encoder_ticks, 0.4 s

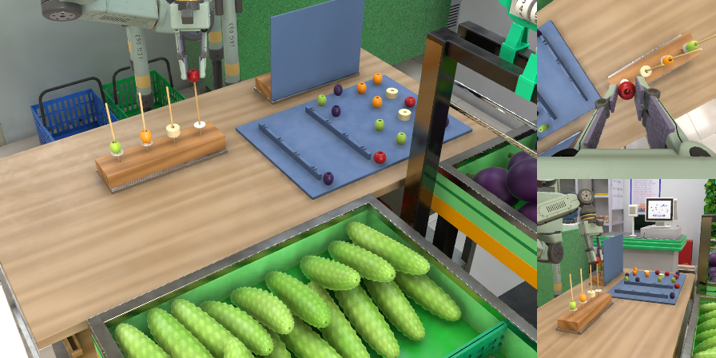R joints 75 108 -52 124 -69 103 71, 592 -52 217, 29 -7 -96, -24 -97 0, 27. Torso joints 589. Base. Camera 1928 -240 934, -76 21 -61, 27 96 -1
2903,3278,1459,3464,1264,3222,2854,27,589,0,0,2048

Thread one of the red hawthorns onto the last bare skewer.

2918,3221,1364,3560,1177,3155,2889,24,589,0,0,2048
